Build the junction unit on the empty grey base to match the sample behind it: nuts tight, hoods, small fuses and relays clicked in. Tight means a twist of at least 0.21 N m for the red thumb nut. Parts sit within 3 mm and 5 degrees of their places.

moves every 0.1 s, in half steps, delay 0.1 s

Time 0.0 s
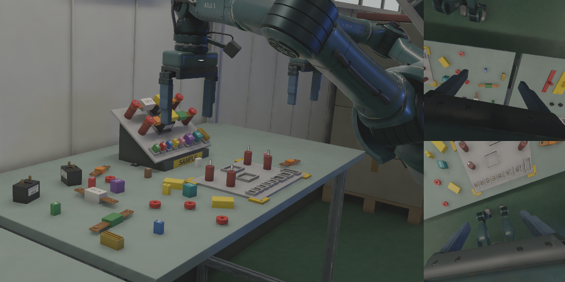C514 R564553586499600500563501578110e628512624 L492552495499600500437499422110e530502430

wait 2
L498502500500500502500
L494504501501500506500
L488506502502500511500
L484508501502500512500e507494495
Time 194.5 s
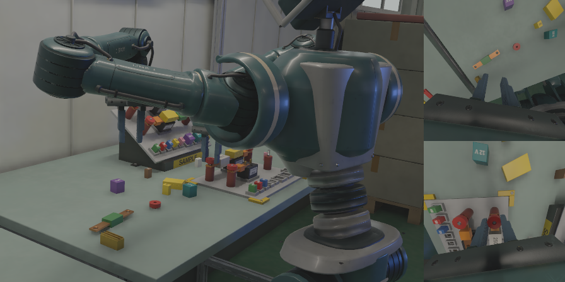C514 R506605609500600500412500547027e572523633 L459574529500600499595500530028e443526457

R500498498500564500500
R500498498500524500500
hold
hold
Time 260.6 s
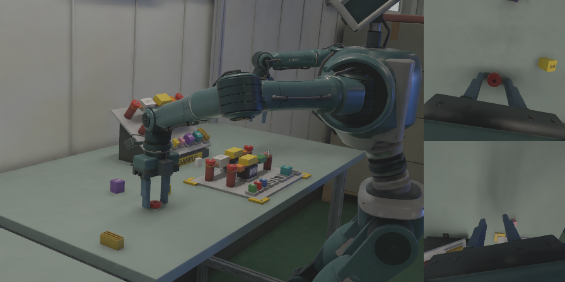C514 R547592703500600500596500474036e619533724 L473620552500600500572499570047e517540498

hold
L500500500500500500460
L500500500500500500460
L500500500500500500460
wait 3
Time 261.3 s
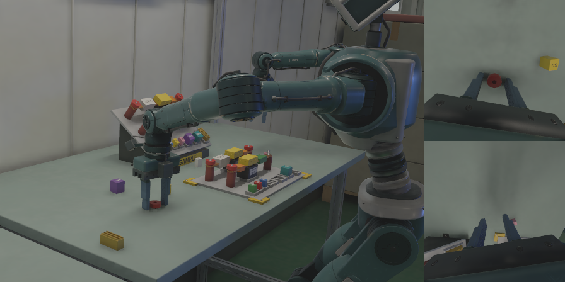C514 R547592703500600500596500474036e619533724 L473621552500600500572500569040e517540498

L500500500500500500460
hold
hold
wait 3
L500488500
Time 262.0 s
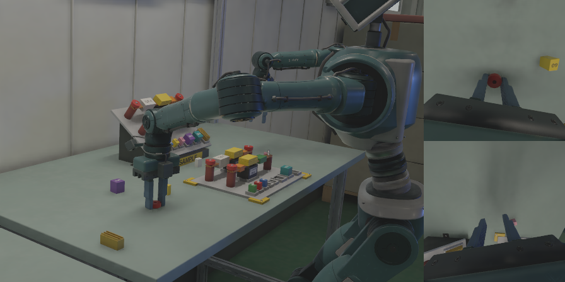C514 R547592703500600500596500474036e619533724 L473621552500600500572500569028e517540498

L502474502
L508454511500494500500
L518442525500486500500
L539448545498476500500
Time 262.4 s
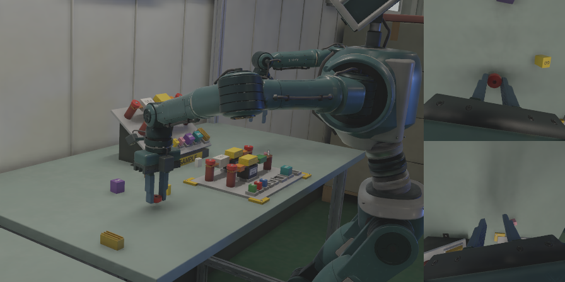C514 R547592703500600500596500474036e619533724 L473615553500600501571500571028e517538497

L555460562498466498500
L565468573500460498500
L569472576500458500500e485476532
L568474578500456500500
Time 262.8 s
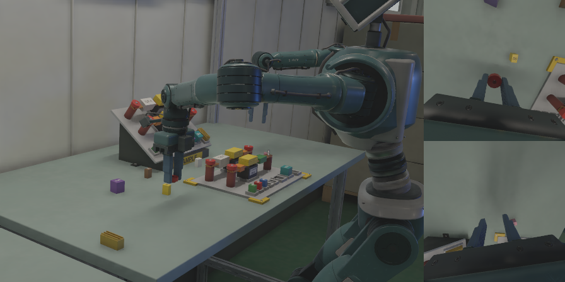C514 R547592703500600500596500473036e619533724 L484606565500600500553500585028e516535500

L570474578500456498500
L570476578500456498500
L570478578500458500500
L570480580500458500500
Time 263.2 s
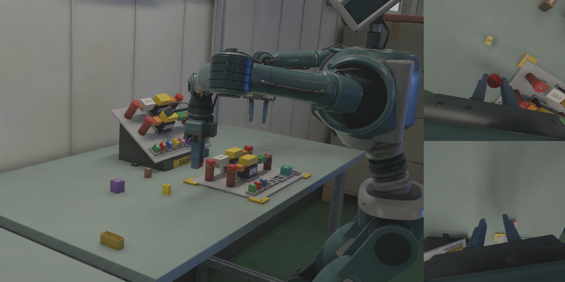C514 R547592703500600500596500474036e619533724 L499600582500600500523500597028e511530510

L570482582502458500500e483478578
L570486582502462498500
L570490580500464498500
L568494580500464500500
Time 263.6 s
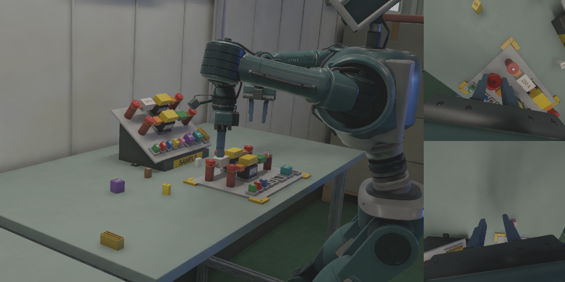C514 R547592703500600500596500474036e619533724 L514597599500600500494500600028e508526527

L569494584500466500500
L569498584500468500500
L567502584502470500500
L567504584502470498500
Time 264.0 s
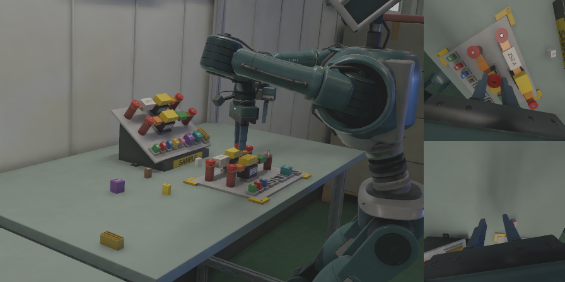C514 R547592703500600500596500474036e619533724 L528596617500600499469501595028e508524548

L565506584500472498500e529496598
L565508584500472500500e535498597
L564508581500474500500
L554508568502478500500
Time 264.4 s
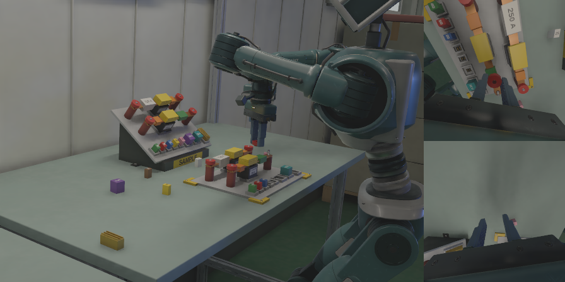C514 R547592703500600500596500474036e619533724 L544597637500600499448500585028e516525574

L540510551502484500500
L521516530502490500500
L508520511
L502514502
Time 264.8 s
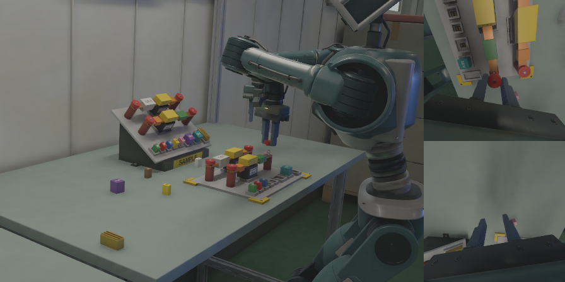C514 R547592703500600500596500474036e619533724 L551599646499600500439500579028e520526581

L500506500
hold
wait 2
L500502498
L500506498498500502500
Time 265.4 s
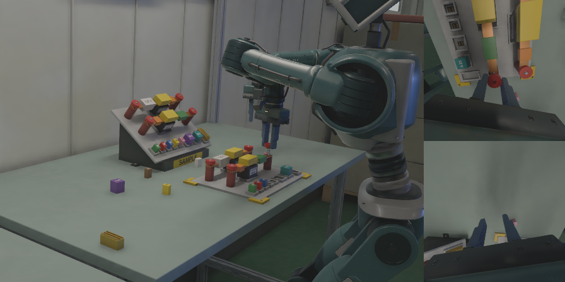C514 R547592703500600500596500474036e619533724 L551601647499600500439500579028e520527582

L500510498
L500510498498500502500
L500510498
L500510500
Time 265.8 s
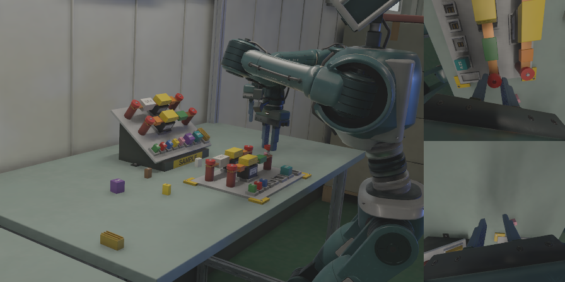C514 R547592703500600500596500473036e619533724 L551603646498600498439500579028e521528583

L500510500
L500510500
L500508500
hold
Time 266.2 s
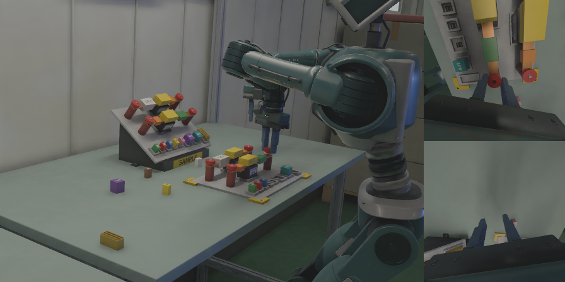C514 R547592703500600500596500473036e619533724 L551606646498600498439500579028e521529583

L500500500
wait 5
L500500500500544500500
L500500500500590500500
L500500500498608498500
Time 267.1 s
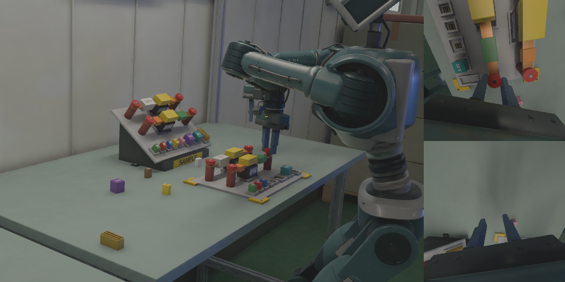C514 R547592703500600500596500474036e619533724 L551606646498600499449500586028e521529583

L500500500498608498500
L498500500498610498500
L500500502498610500500
L500498502498608500500
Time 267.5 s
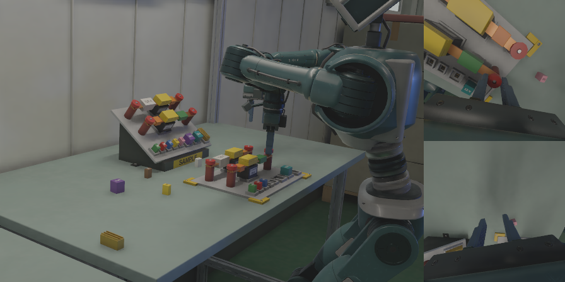C514 R547592703500600500596500474036e619533724 L551606646499600499536502593028e520533582

L500498502498608500500
L500498502498610498500
L500498502500608498500
L500498500500608498500
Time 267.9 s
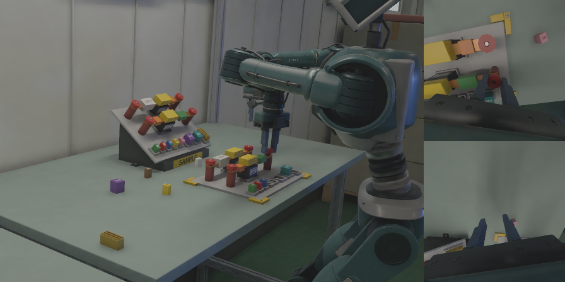C514 R547592703500600500596500474036e619533724 L551606646499600498592502539027e520534582

L500498500500610498500
L500498500498608498500
L500498500498608498500
L500498500498608498500
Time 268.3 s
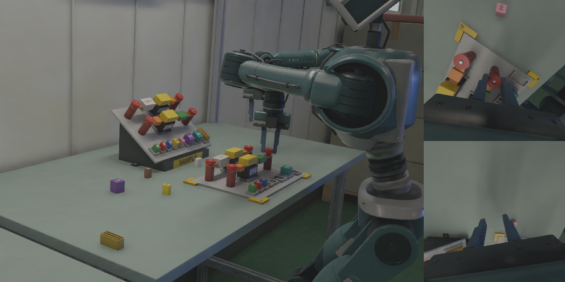C514 R547592703500600500596500474036e619533724 L551606646498600498592501461027e519536582

L500498500498610498500
L498498500498608498500
L498498500498610498500
L498498500498610498500
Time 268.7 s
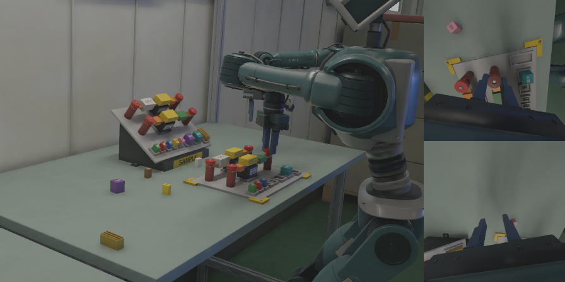C514 R547592703500600500596500474036e619533724 L551606646498600499535500406027e519537582

L498498500496608497500
L498498502496608497500
L498498502496608499500
L500498502498610500500
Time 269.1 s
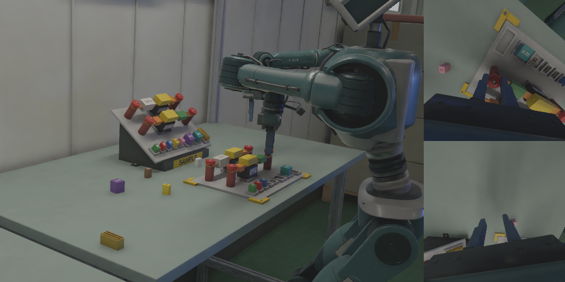C514 R547592703500600500596500474036e619533724 L551606646498600499457498410027e519538582

L500498500498608500500
L500498500498610500500
L500498500496610499500
L500498500496610499500
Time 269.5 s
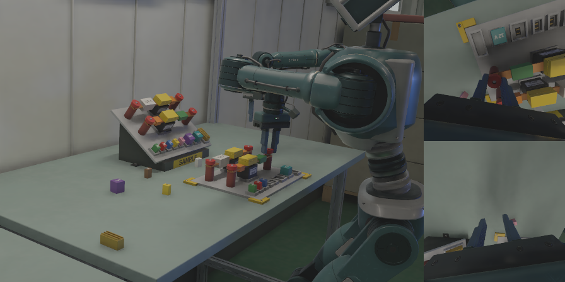C514 R547592703500600500596500474036e619533724 L551606646498600499405498469027e519539581

L500498500498600500500
L500498500500564500500
L500498500500524500500
hold
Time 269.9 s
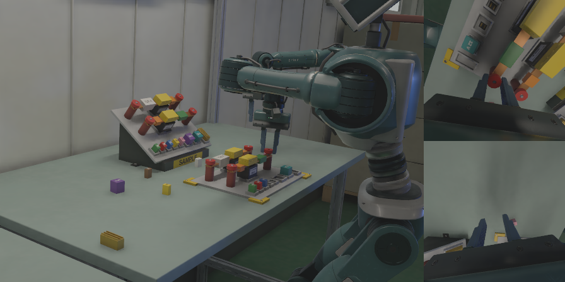C514 R547592703500600500596500474036e619533724 L551606646498600499403499525027e519539581

hold
L500498500500500500510
hold
L500498500
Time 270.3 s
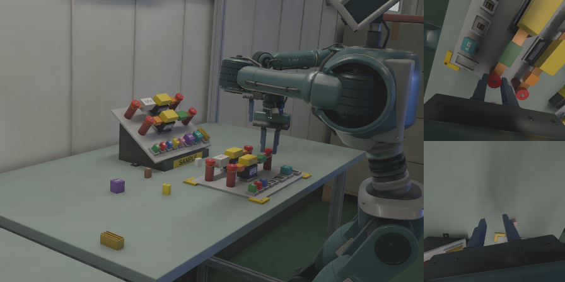C514 R547592703500600500596500473036e619533724 L551606646498600499404499527036e519539581

hold
L500500500500492500500
L500500500500454500500
L500500500500414500500
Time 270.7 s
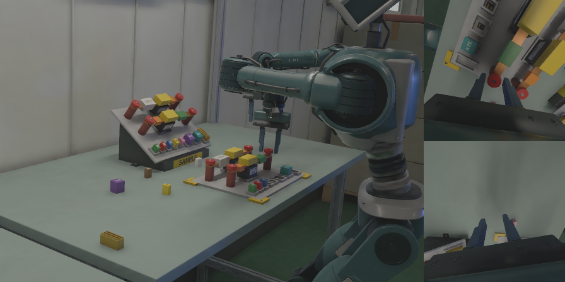C514 R547592703500600500596500474036e619533724 L551605646498600499403499525037e519539581

L500502500500394500500
L500502500500388500500
L500500500502388500500
L500500500502388502500
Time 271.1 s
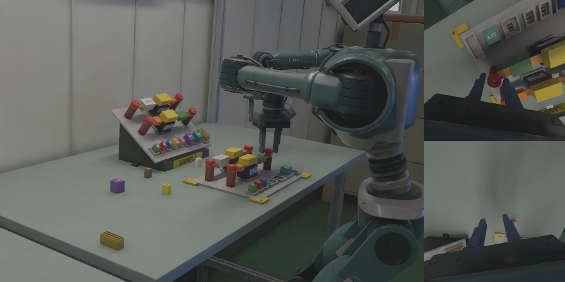C514 R547592703500600500596500474036e619533724 L551606646499600498410498456037e519539582

L500500500500390500500
L502500500500390500500
L500500500502390500500
L500500500502390500500
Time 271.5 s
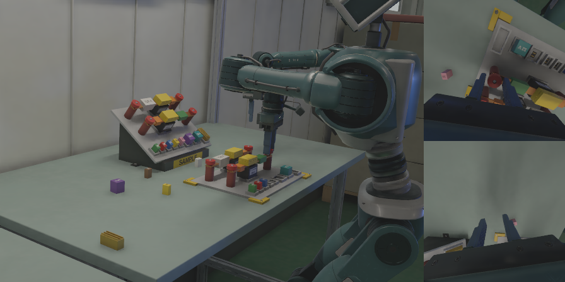C514 R547592703500600500596500474036e619533724 L551606646499600499481498402037e519538582

L500500500502388500500e502488502
L500500500500388500500
L500500500500388500500
L500500500502388500500
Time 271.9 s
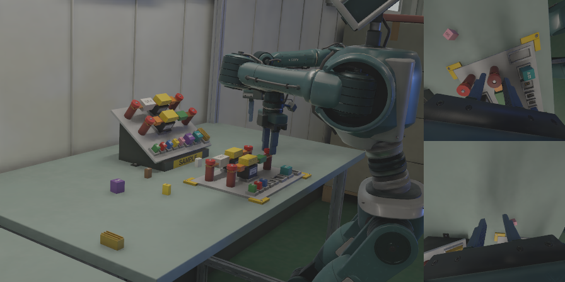C514 R547592703500600500596500473036e619532724 L551606646499600499559500419037e519536582

L500498500502388502500
L500500500500390502500
L500500500500388500500
L500500500502388500500
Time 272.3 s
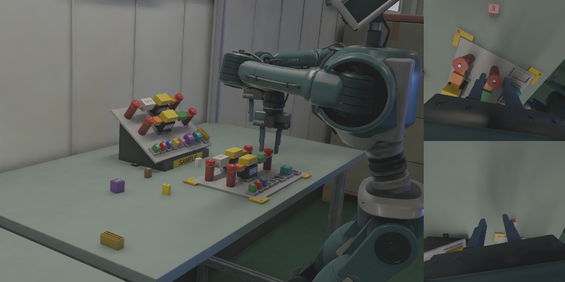C514 R547592703500600500596500474036e619533724 L551606646498600499598502479037e519535582

L500500500502390500500
L500500500502388500500
L500500500500388500500
L500500500500388502500
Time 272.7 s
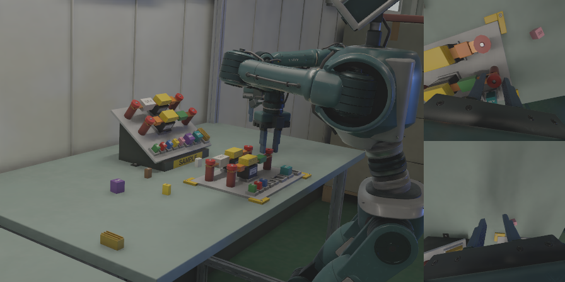C514 R547592703500600500596500474036e619533724 L551606646498600499575502566037e519534582

L500500500500390502500e505486505
L500500500502388500500
L500500500502388500500
L500500500500388500500
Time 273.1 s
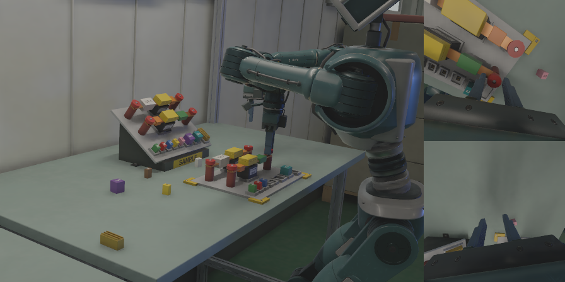C514 R547593703500600500596500474036e619533724 L551606646498600499514501599037e520532583

L500500500500390500500
L500500500502396500500
L500500498500436500500
L500500498500476500500
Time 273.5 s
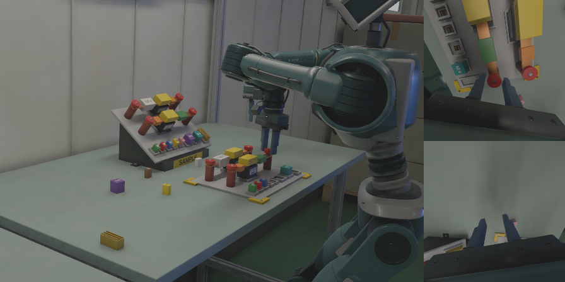C514 R547592703500600500596500474036e619533724 L551606646498600499433500574037e520530583

L500500500
L500500500500500500463
hold
hold
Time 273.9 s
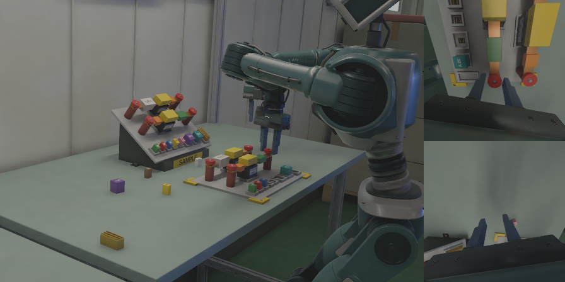C514 R547592703500600500596500474036e619533724 L551606646498600499430500571030e520530583

hold
hold
hold
L500500500500546500500
L500500500498592500500
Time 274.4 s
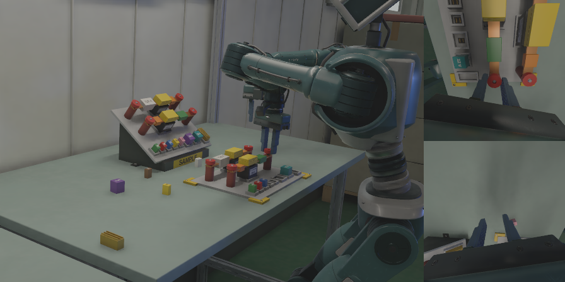C514 R547592703500600500596500474036e619533724 L551606646498600499440500580028e520530583

L500500500498610500500
L500500500500610500500
L500500500498612500500
L500500500498612500500
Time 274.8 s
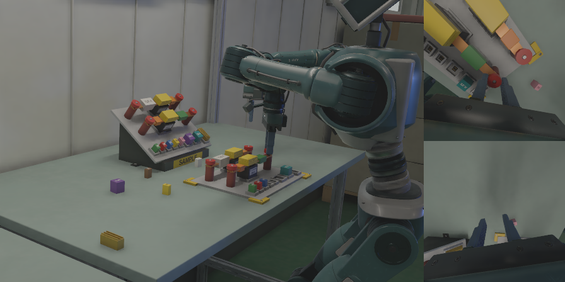C514 R547592703500600500596500474036e619533724 L551606646498600499506501600028e520532582

L500500500498610500500
L500500500498612500500
L500500500498612500500
L500500500498612500500
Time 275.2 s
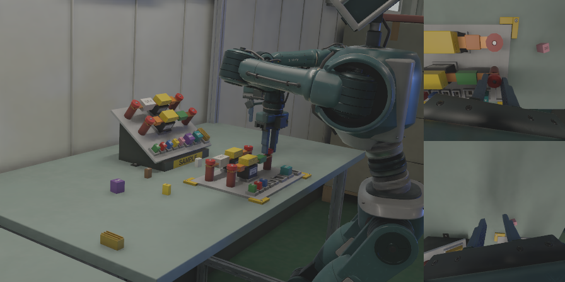C514 R547592703500600500596500474036e619533724 L551606646498600500583502555028e519534582

L500498500498612500500
L500498500498610500500
L500498500498612500500
L500498500500612500500
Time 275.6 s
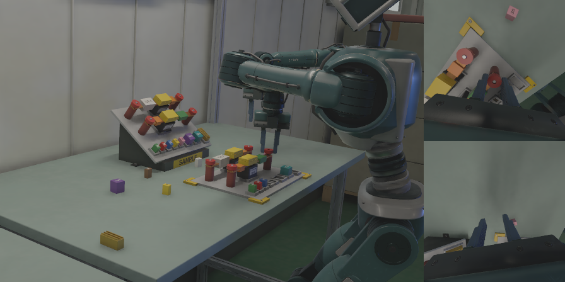C514 R547592703500600500596500473036e619533724 L551606646499600499597501475028e519536582

L500498500500610500500
L500498500498610500500
L500498500498610500500
L500498500498610500500
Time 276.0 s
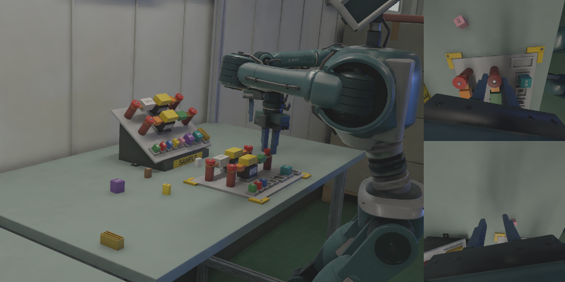C514 R547592703500600500596500473036e619533724 L551606646499600499557500418028e519537582

L500498500498612500500
L500498500498612500500
L500498500498612498500
L500498500498612500500
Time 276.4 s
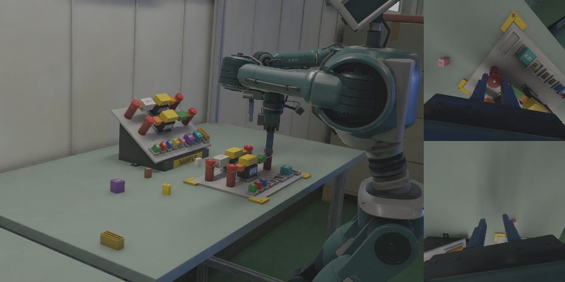C514 R547592703500600500596500474036e619533724 L551606646499600499469499405028e519538581

L500498500498612500500
L500498500498612500500
L500498500498612500500
L500498500498610500500
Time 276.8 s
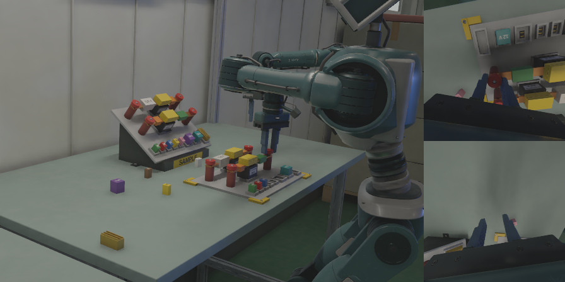C514 R547592703500600500596500474036e619533724 L551606646499600499409499458028e519539581

L500498500498612502500
L500498500498606502500
L500498500500566500500
L500498500500526500500
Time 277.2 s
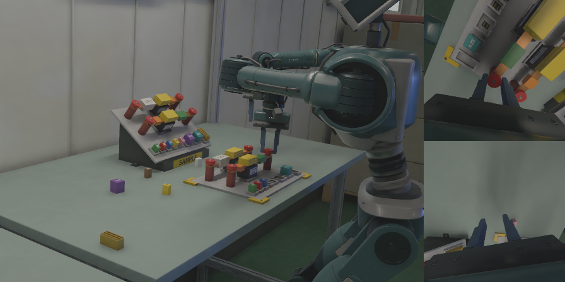C514 R547592703500600500596500474036e619533724 L551606646499600499403499526028e519539582

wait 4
L500496500
hold
hold
L500496500500498500510
L500496500500500500508
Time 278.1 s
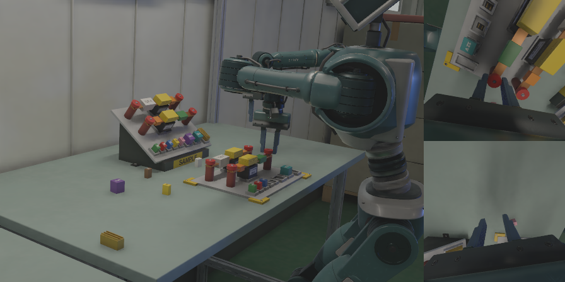C514 R547593703500600500596500474036e619533724 L551606646499600499404499528028e519539582

hold
L500500500
L500500500500474500500
L500500500500430502500
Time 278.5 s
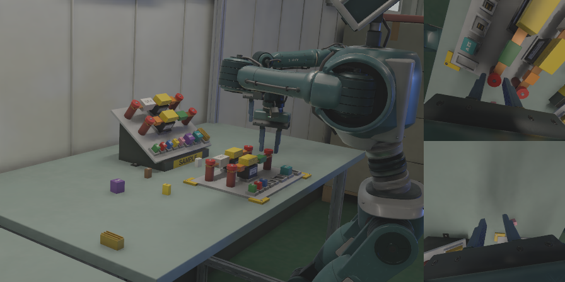C514 R547592703500600500596500474036e619533724 L551605646499600499404499528036e519539582

L500500500500400502500
L502500500502392500500
L502500500502390500500
L500500498500388500500
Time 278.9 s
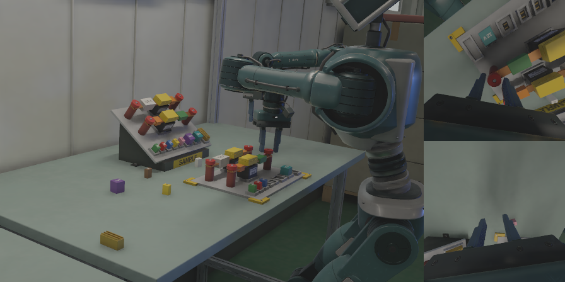C514 R547592703500600500596500474036e619533724 L551605646498600499410498456036e519538582

L500500498500390500500
L500500500500390500500
L500500500502390502500
L500500500502390502500
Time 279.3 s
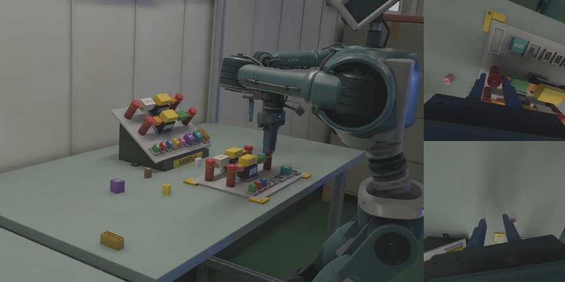C514 R547592703500600500596500474036e619533724 L551605646499600498462498408036e519538582

L500500500500388500500
L500500500500388500500
L500500500502388500500e502492502
L500500500502390502500
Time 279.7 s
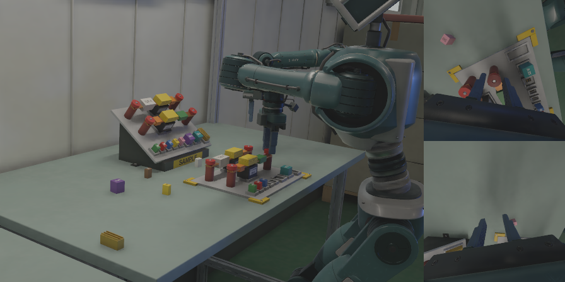C514 R547592703500600500596500474036e619533724 L551605646499600498550499414036e519537582

L500500500502388500500
L500500500500390500500
L500500500500388500500
L500500500500388502500
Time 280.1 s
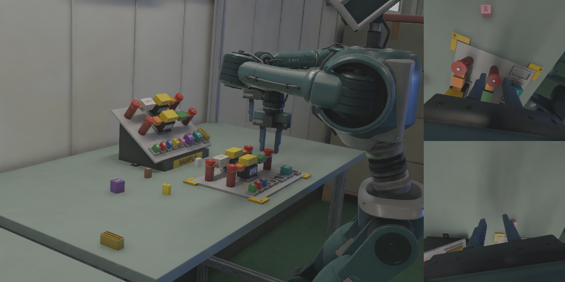C514 R547592703500600500596500474036e619533724 L551605646499600499598501478036e519536582

L500500500502390502500
L500500500502390502500
L500500500502388500500e502484500
L500500500500388500500
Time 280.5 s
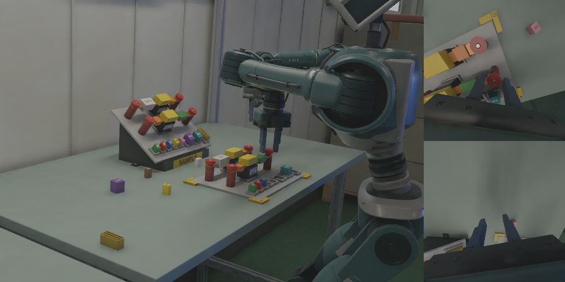C514 R547592703500600500596500474036e619533724 L551605646498600499582502557036e519533582

L500500500500390500500
L500500500500390502500
L500500500500388502500
L500500500502388500500
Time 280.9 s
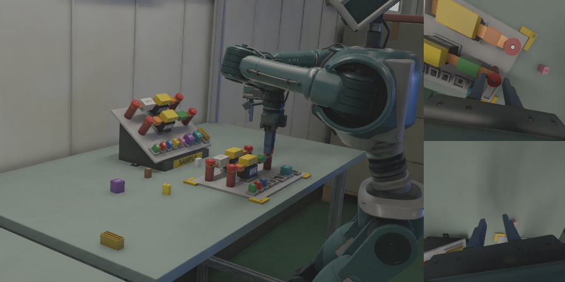C514 R547592703500600500596500474036e619533724 L551605646498600499524502597036e520532583

L500500500502390500500
L500500500500390500500
L500500500500412500500
L500500500500456500500
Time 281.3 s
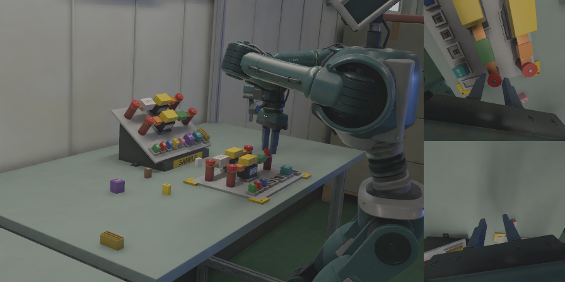C514 R547592703500600500596500474036e619533724 L551605646499600499438500579036e521529583

hold
hold
L500500500500502500464
hold
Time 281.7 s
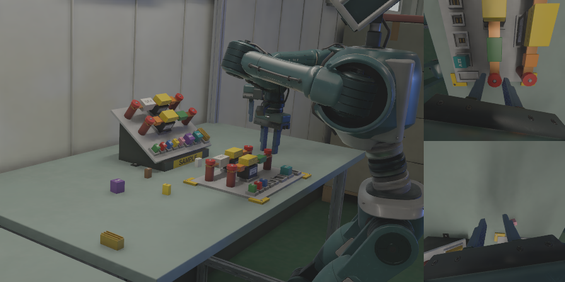C514 R547592703500600500596500474036e619533724 L551605646499600499430500572036e521529583

hold
hold
hold
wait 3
L500500500500546500500
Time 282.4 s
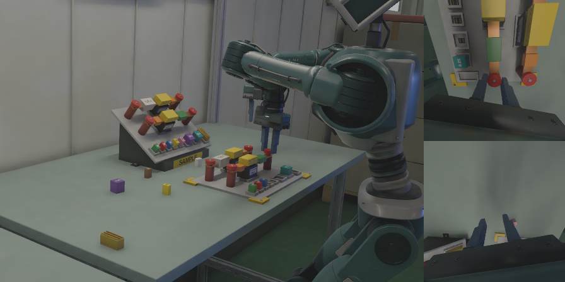C514 R547592703500600500596500474036e619533724 L551605646499600499430500572028e521529583

L500500500500592500500
L500500500500608500500
L500500500498610500500
L500500500498612500500
